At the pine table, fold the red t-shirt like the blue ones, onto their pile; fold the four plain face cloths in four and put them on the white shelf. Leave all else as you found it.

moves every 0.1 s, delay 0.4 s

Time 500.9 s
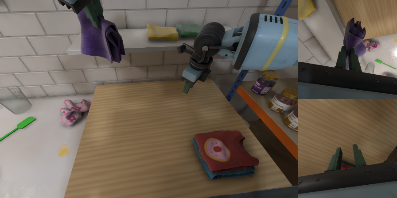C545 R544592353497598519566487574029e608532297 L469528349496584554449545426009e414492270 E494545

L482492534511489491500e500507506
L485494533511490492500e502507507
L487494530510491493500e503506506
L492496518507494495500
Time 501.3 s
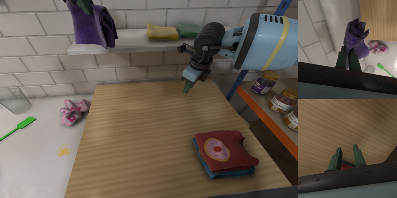C545 R544591353497598520566487574029e608531297 L461522362496575566469562428008e411494270 E494545

L497499506
hold
hold
hold
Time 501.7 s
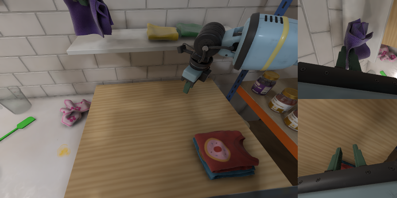C545 R544592352497598519566487574029e608531297 L455520374494566575486574434008e412496273 E494545

L499500502
L496500513503498498500
L493500524506497496500
L491501530507497496500
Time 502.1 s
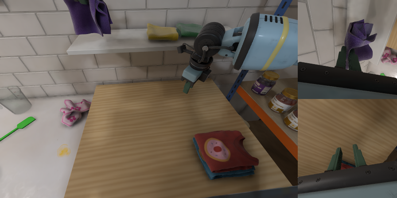C545 R544592353497598519566487574029e608531297 L453519377493563577490577437008e412497273 E494545

L492501530506498497500
L492502529506498497500
L493503529506498497500e513511513
L493504528506498498500
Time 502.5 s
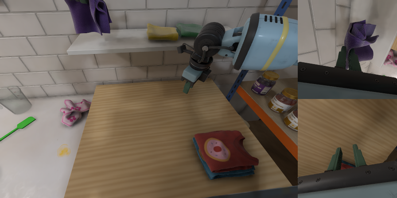C545 R544592353497598519566487574029e608531298 L451519383493560579494579439008e413499276 E494545

L494504529506498498500
L494506529506498497500
L495506526506498498500
L497509516
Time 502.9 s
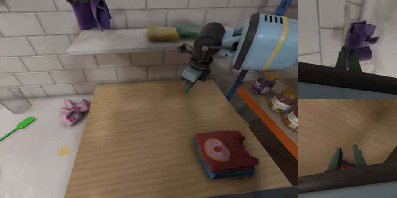C545 R544592353497598519566487574029e608532298 L448521396493554584499584446008e418505282 E494545

L500513505
L500514499
L500515498
L500515497500500499500
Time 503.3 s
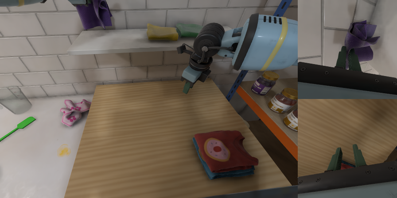C545 R544592353497598519566487574029e608532298 L445523407493549587503587451008e425513288 E494545

L501515496e492497497
L501513492499500499500
L502512486498500499500
L501510481497500499500
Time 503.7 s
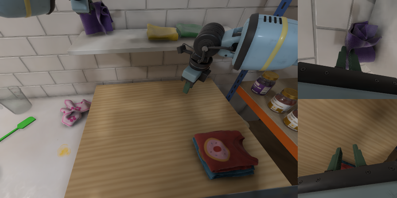C545 R544592353497598519566487574029e608532298 L445528409492547588504588453008e424515289 E494545

L502511479496500500500
L502512479496500500500
L503513480496500499500
L503514482495500499500
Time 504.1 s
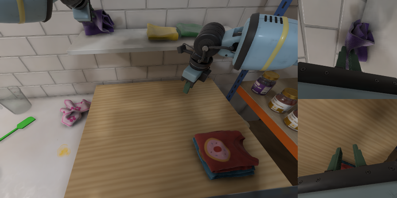C545 R544592353497598519566487574029e608531297 L446535405493549587504587452008e419513286 E494545

L502515483494499499500e494495494
L502514486494499499500
L501514489495500499500
L501515491495500499500
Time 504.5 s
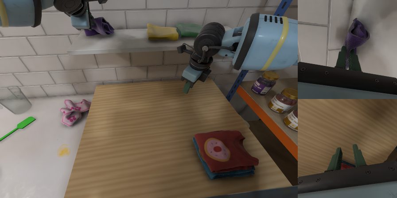C545 R544592353497598519566487574029e608531297 L447540396493553584504585447008e412510283 E494545

L500516493494500499500
L501515495494500500500
L501514496494500500500
L501509498
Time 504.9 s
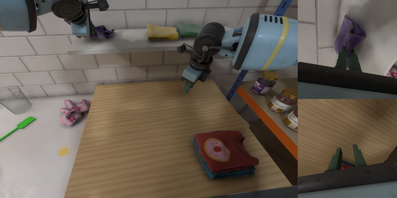C545 R544592353497598519566487574029e608532298 L448545390493558581505581442008e410509281 E494545

hold
hold
hold
L500500501499500500510
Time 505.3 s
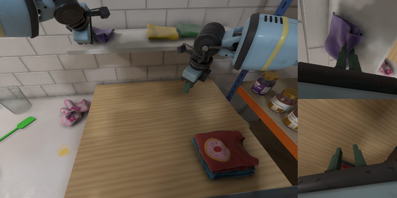C545 R544592353497598519566487574029e608531297 L448552387494565576505576435008e409511281 E494545

L499497502499500500514
L499497503
L499498503500500500506
L500497502
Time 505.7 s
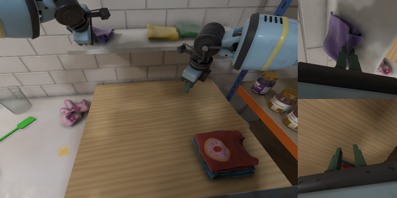C545 R544592353497598519566487574029e608532298 L448553387494565575506576435011e409511282 E494545

L501497501
L501495495498500500500
L502494488497500500500e499491495
L502491484497500500500
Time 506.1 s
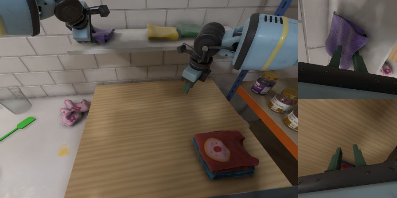C545 R544592353497598519566487574029e608531297 L447551388494566575506575434028e410511282 E494545

L502488483497500500500
L501486484496500500500
L501481487497500499497
L499480490
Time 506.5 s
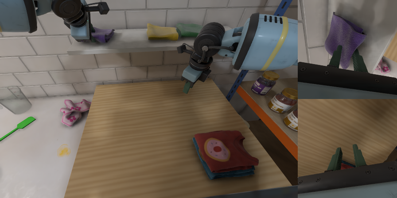C545 R544592353497598519566487574029e608532298 L448550385494568573506573432028e409510281 E494545

L497481494501500500496
L495482496
L494485498501500500500e499493494
L496491499
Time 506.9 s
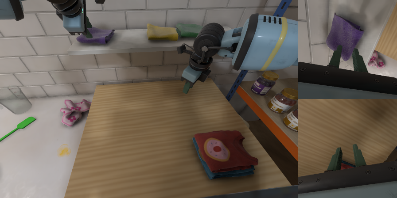C545 R544592353497598519566487574029e608532298 L449543379494571570506570429025e408506278 E494545

L499497500
hold
hold
L498500503501503504500
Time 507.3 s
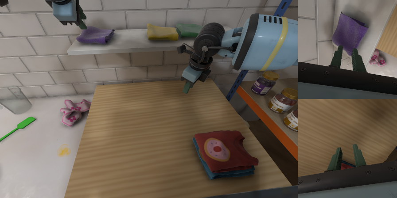C545 R544592353497598519566487574029e608531297 L447535377494570571506572430024e406502275 E494545

L496499507501506508500
L496500508501507509500
L496500509501508509497
L496499509501508509500
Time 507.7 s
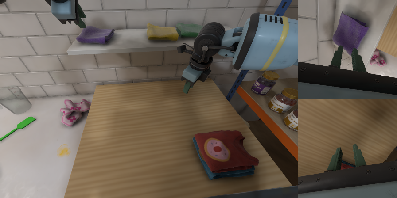C545 R544592353497598519566487574029e608531297 L447535377494570571505572430024e406502274 E494545

L496499509501508510500
L496499510501509511500
L496499511500510511500
L495499511501510512500
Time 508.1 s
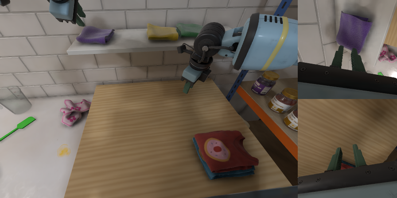C545 R544592353497598519566487574029e608531297 L445534381493568573487572432021e407503275 E494545

L495500511501510512497
L495500512501511513500
L495499513501512513500
L495499514501511514500
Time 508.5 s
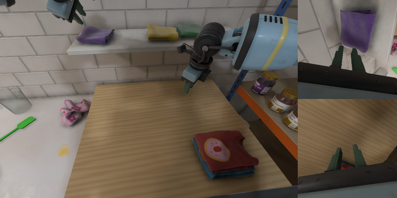C545 R544592353497598519566487574029e608532297 L443534385493566575466569436021e408505277 E494545

L495499514501511514500e507503505
L495500514502511515500
L495501514502511515497
L494504514501510515500
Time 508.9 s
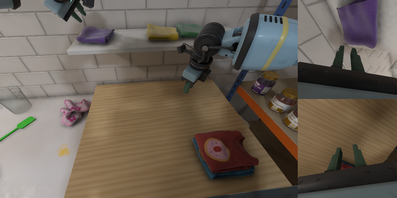C545 R544592353497598519566487574029e608532298 L441534391493563577443561445018e409507280 E494545

L495503515501510515500
L496504514501510514500
L496503513501509514500
L495504513501509513500
